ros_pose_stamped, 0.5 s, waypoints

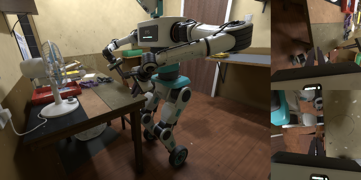R 228 -260 807, -44 9 -89, 87 -23 -45, 3. L 381 174 839, -5 -64 -77, 3 -77 64, 12. Base. Camera 707 748 1134, -47 -80 -38, -85 53 -6
right_pose: {position: {x: 0.2284, y: -0.2597, z: 0.8070}, orientation: {x: -0.770, y: -0.596, z: 0.148, w: 0.175}}
right_gripper: {position: 0.0035}
left_pose: {position: {x: 0.3813, y: 0.1739, z: 0.8389}, orientation: {x: 0.940, y: 0.005, z: -0.027, w: 0.340}}
left_gripper: {position: 0.0120}
base: {forward: 0.0000, left: 0.0000, turn_left: 0.000}

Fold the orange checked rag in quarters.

right_pose: {position: {x: 0.2584, y: -0.2490, z: 0.7901}, orientation: {x: -0.752, y: -0.610, z: 0.165, w: 0.186}}
right_gripper: {position: 0.0037}
left_pose: {position: {x: 0.3811, y: 0.1740, z: 0.8386}, orientation: {x: 0.940, y: 0.004, z: -0.027, w: 0.341}}
base: {forward: -0.0001, left: 0.0000, turn_left: 0.000}
